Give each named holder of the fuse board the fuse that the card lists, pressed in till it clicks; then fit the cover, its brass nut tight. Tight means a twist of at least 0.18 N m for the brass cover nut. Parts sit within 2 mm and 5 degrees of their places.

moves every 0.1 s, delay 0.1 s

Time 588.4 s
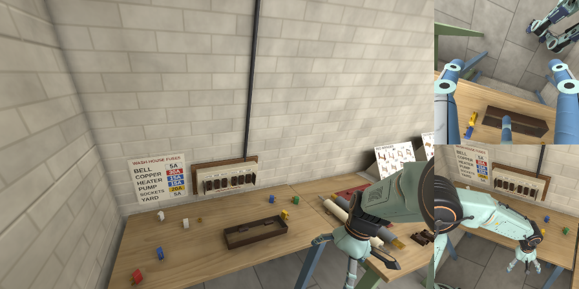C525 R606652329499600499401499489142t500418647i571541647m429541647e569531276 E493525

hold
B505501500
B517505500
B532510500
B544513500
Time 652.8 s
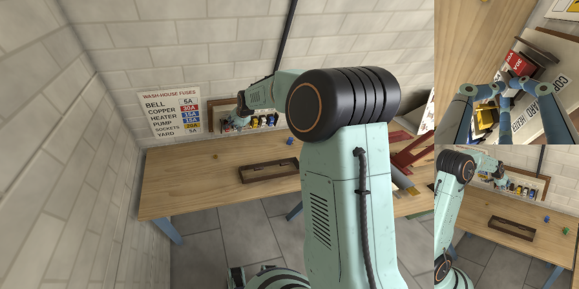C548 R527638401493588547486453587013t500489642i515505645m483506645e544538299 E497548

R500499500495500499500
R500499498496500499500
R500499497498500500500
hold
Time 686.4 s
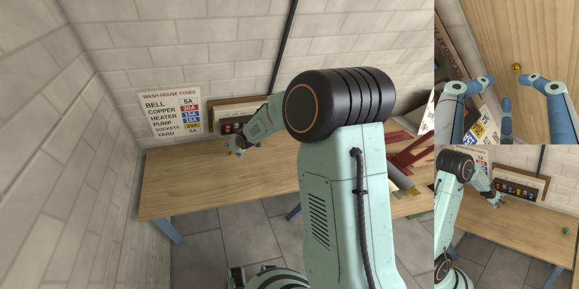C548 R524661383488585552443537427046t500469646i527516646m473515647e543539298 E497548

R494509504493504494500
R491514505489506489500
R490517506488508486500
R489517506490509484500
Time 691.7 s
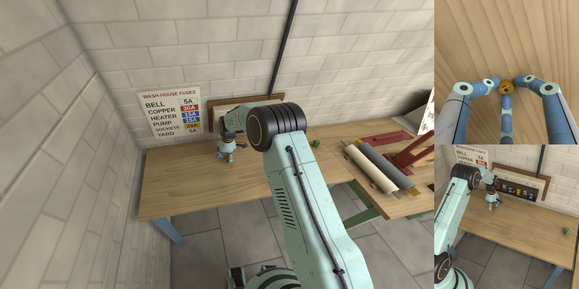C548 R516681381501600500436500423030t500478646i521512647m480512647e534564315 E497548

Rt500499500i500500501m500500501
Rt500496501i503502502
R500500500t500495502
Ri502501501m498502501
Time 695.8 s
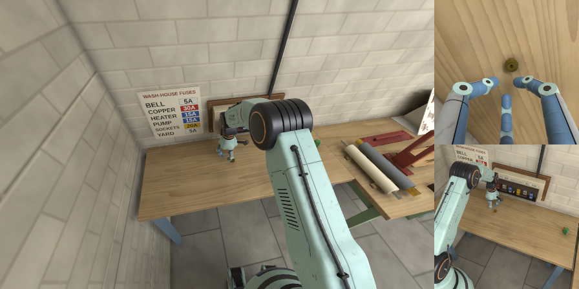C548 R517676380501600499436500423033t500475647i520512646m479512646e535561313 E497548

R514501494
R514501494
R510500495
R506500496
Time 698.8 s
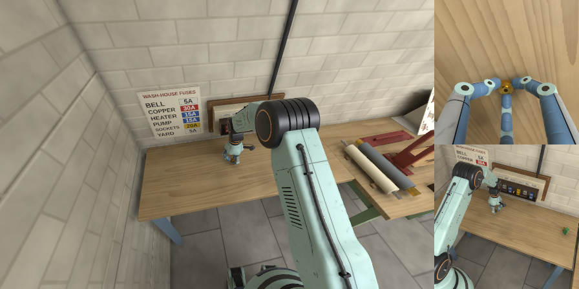C548 R525681377501600499436500423021t500481646i515509645m484510645e538560314 E497548

Ri492496496
hold
hold
R500498500
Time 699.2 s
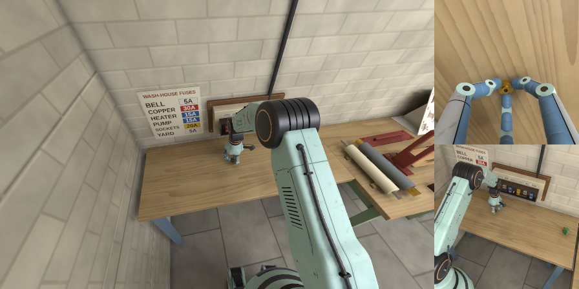C548 R525681377501600499436500423020t500482646i515509646m484510645e538560314 E497548

R500496500
R500493500
R500491499
R500490499
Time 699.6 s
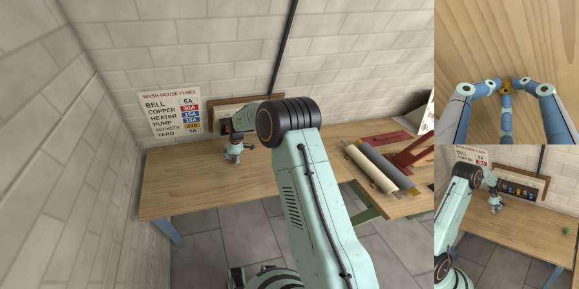C548 R525680377500600499436500423020t500482646i515509646m484510645e538559313 E497548

R500492500
R500495501
hold
R500500500
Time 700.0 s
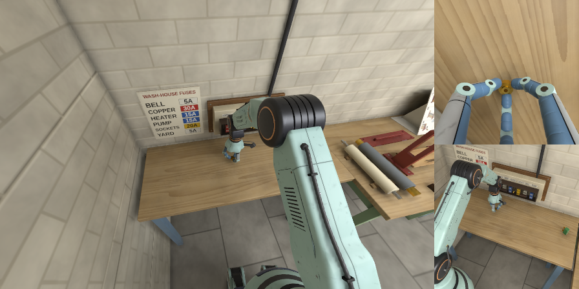C548 R525676377500600499436500423020t500482646i515509646m484510645e539557312 E497548

hold
R500499500
R499494500501501501500
R498490500502504501500
R494492502505513503500
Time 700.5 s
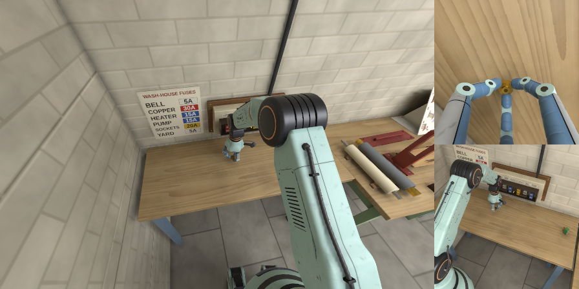C548 R524675377500600500435500424020t500482646i515509646m484510645e539557312 E497548

R490496504508522505500
R488499504509525507500
R487499505509526508500
R487499505508527509500
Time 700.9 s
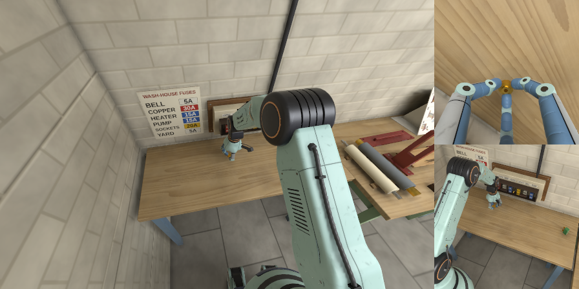C548 R520673379494599513414501448020t500482646i515509646m484510645e539552309 E497548

R488499504508526509500
R488499505508526510500
R488499505508526511500
R488499505507525512500
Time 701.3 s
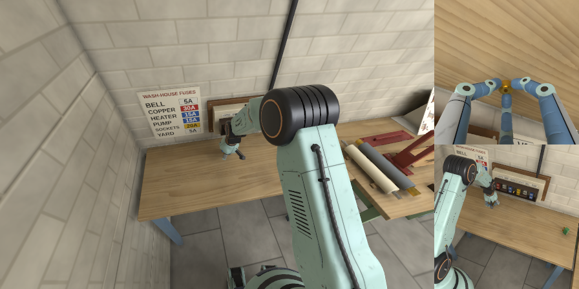C548 R514673382489595528401493485020t500482646i515509646m484510645e537550307 E497548

R487499504507525513500
R487500504506525514500
R487500505506524515500
R487500505506524515500
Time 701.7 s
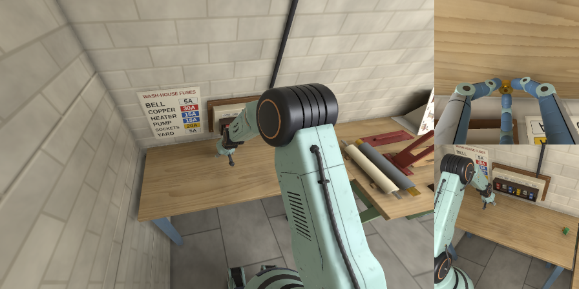C548 R509673384484589542406473521020t500482646i515509646m484510645e536549306 E497548

R487499505506523516500
R486499505506522517500
R486500504505522518500
R487500504505521518500
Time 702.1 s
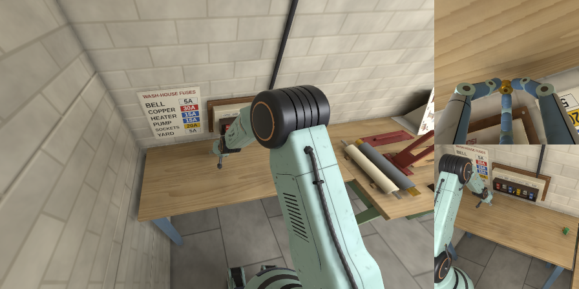C548 R503672387481580556428450547020t500482646i515509646m484509645e533549305 E497548

R487500504505521518500
R487500505506520520500
R487500505506519520500
R487500505505519521500
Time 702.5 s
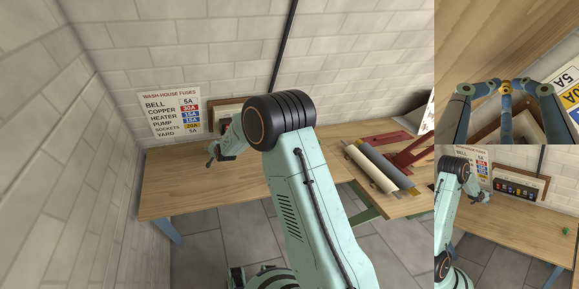C548 R498672389479570569462430560020t500482646i515509646m484509645e529552306 E497548

R487500505505518521500
R487500504506517522500
R488500504506516523500
R488501505506515523500
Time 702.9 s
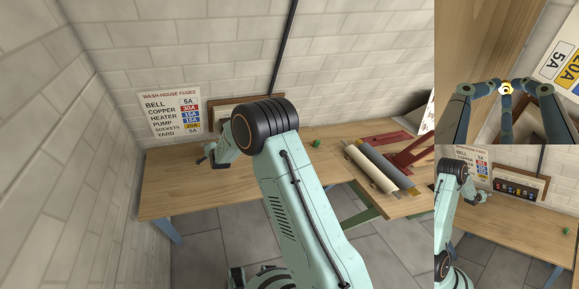C548 R492671392479557580503419559020t500482646i515509646m484509645e524557308 E497548

R487501505507514524500
R487501505507514525500
R487500505507513525500
R487500505508511525500
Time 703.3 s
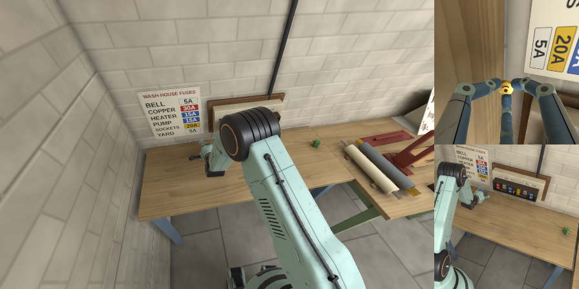C548 R487671394480543588539422548020t500482646i515509646m483509645e519564310 E497548

R487500505508510525500
R488501506507508524500
R489502508507506521500
R491503510506505516500
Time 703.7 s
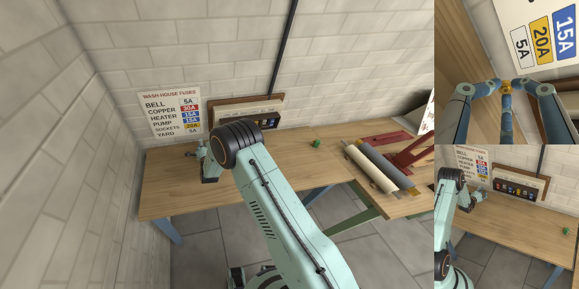C548 R481671397481524595575441530020t500482646i514509645m483509645e513574312 E497548

R493504512504503511500
R495504514502501506500
R497504516
R498503513
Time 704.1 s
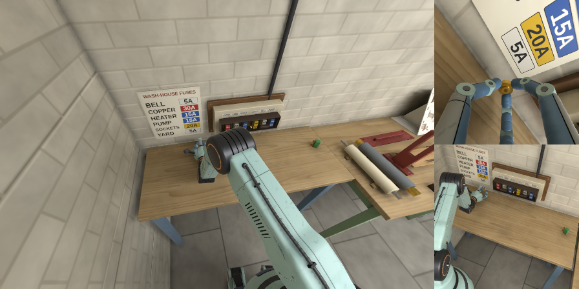C548 R478672403482516597584451523020t500482646i514509645m483509645e511582313 E497548

R498503508
hold
hold
hold
